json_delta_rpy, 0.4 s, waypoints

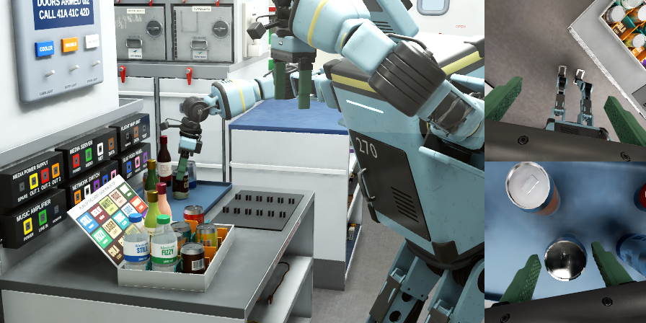R 440 -623 86, 25 -6 -97, -25 -97 -1, 68. L 401 163 435, 0 0 -100, 0 -100 0, 110. Base. Camera 916 1370 639, -31 -92 -25, -95 32 0

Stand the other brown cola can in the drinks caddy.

{"right": {"position": {"x": 0.2, "y": 0.0, "z": -0.4}, "rotation": {"roll": 0.0, "pitch": -0.1, "yaw": 0.0}, "grip": 0.57}, "left": {"position": {"x": -0.1, "y": 0.4, "z": -0.1}, "rotation": {"roll": 0.1, "pitch": 0.1, "yaw": -0.1}}}
